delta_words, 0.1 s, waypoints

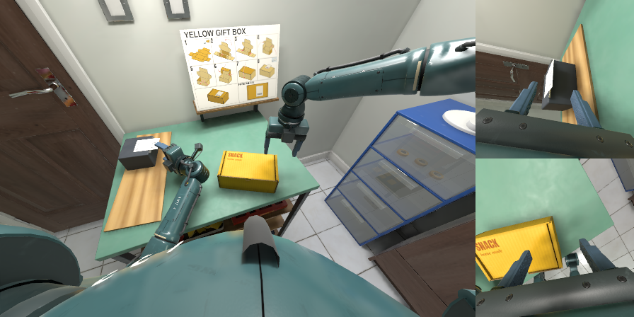R 146 381 388, -1 100 0, 99 1 -11, 85. L -294 438 442, -79 15 60, 11 99 -9, 60. Base. Head 6 47. Camera 1280, 0 73 68, 100 0 0

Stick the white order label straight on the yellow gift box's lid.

R up 1 tipaway 0 close 40 L left 5 down 1 away 4 tipaway 0 close 40 B500500500 E499500
